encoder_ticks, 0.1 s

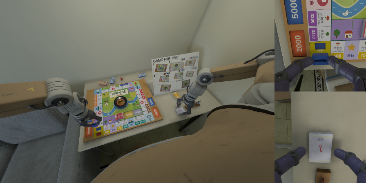R joints 81 84 -122 113 -51 -16 125, 207 -483 33, -1 0 -100, 98 -18 -1, 49, tips 0 -34 145, 0 32 146. L joints 97 1 -120 88 -60 7 -105, 374 88 106, 0 0 -100, -22 -97 0, 24, tips 0 21 145, 0 -20 146. Torso joints 536. Base. Camera 85 -40 640, 55 -31 -78, -49 -87 0
2968,3000,664,3333,1462,1865,3465,49,0,-34,145,0,32,146,3151,2061,682,3054,1366,2125,848,24,0,21,145,0,-20,146,536,0,0,2048

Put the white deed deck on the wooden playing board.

2943,2986,654,3317,1501,1858,3456,54,0,-36,146,0,35,146,3151,2062,683,3055,1366,2125,849,10,0,11,142,0,-5,141,536,0,0,2048
